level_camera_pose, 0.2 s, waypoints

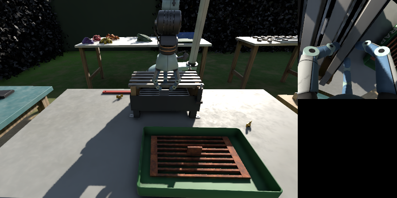R 68 283 604, 0 99 14, -5 14 -99, 39, tips 0 -27 147, 24 14 147, -24 14 147. Base. Camera 451, -1 50 87, 100 2 0
R517571401500599514495514401039t500500500i500500500m500500500 B500500500

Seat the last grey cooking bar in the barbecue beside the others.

R517567401500599513495513401040t500497501
